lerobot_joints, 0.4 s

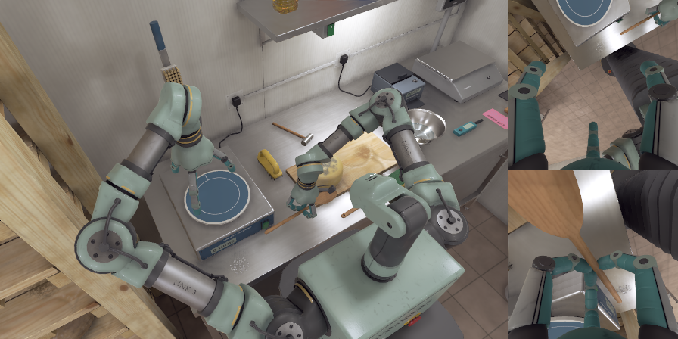R joints 104 26 -125 117 -107 64 126, 409 -103 114, -3 7 -100, -56 83 8, 5, tips 0 -10 129, 14 7 132, -7 -1 128. L joints 132 41 -92 97 -110 143 -83, 406 217 509, 0 0 -100, 0 -100 0, 142, tips 0 82 147, 71 -41 147, -71 -41 147. Torso joints 511. Camera -120 320 1160, 58 -27 -77, -48 -87 -5
{"right_j1.pos": 103.7, "right_j2.pos": 26.1, "right_j3.pos": -125.4, "right_j4.pos": 117.4, "right_j5.pos": -107.1, "right_j6.pos": 63.8, "right_j7.pos": 125.5, "right_grip.pos": 4, "right_thumb_x.pos": 0.0, "right_thumb_y.pos": -9.8, "right_thumb_z.pos": 128.6, "right_index_x.pos": 13.6, "right_index_y.pos": 7.0, "right_index_z.pos": 131.7, "right_middle_x.pos": -6.9, "right_middle_y.pos": -0.5, "right_middle_z.pos": 128.5, "left_j1.pos": 132.2, "left_j2.pos": 40.6, "left_j3.pos": -91.9, "left_j4.pos": 96.9, "left_j5.pos": -109.6, "left_j6.pos": 142.6, "left_j7.pos": -83.5, "left_grip.pos": 100, "left_thumb_x.pos": 0.0, "left_thumb_y.pos": 82.0, "left_thumb_z.pos": 146.6, "left_index_x.pos": 71.1, "left_index_y.pos": -41.1, "left_index_z.pos": 146.5, "left_middle_x.pos": -71.1, "left_middle_y.pos": -41.0, "left_middle_z.pos": 146.5, "t1.pos": 510.7}

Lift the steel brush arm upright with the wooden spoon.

{"right_j1.pos": 92.3, "right_j2.pos": 27.9, "right_j3.pos": -127.6, "right_j4.pos": 118.7, "right_j5.pos": -124.2, "right_j6.pos": 60.6, "right_j7.pos": 132.6, "right_grip.pos": 0, "right_thumb_x.pos": 0.0, "right_thumb_y.pos": -0.7, "right_thumb_z.pos": 122.2, "right_index_x.pos": -3.8, "right_index_y.pos": -8.4, "right_index_z.pos": 115.6, "right_middle_x.pos": 7.1, "right_middle_y.pos": -3.5, "right_middle_z.pos": 116.5, "left_j1.pos": 132.2, "left_j2.pos": 40.6, "left_j3.pos": -91.9, "left_j4.pos": 96.9, "left_j5.pos": -109.7, "left_j6.pos": 142.6, "left_j7.pos": -83.5, "left_grip.pos": 100, "left_thumb_x.pos": 0.0, "left_thumb_y.pos": 82.0, "left_thumb_z.pos": 146.6, "left_index_x.pos": 71.1, "left_index_y.pos": -41.1, "left_index_z.pos": 146.5, "left_middle_x.pos": -71.1, "left_middle_y.pos": -41.0, "left_middle_z.pos": 146.5, "t1.pos": 510.7}
